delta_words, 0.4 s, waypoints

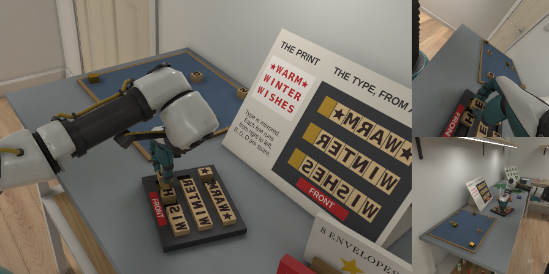R -51 575 639, 0 100 2, -33 -2 94, 17, tips 14 29 124, 23 61 125, 6 62 125, -10 43 56, -22 42 51. Base. Camera 635, 4 60 80, 100 -6 0

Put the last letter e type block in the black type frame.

R right 6 down 13 near 15 tipnear 1 cw 1 close 15t502513496i499494498m499494498r500500500l501499501 B500500500
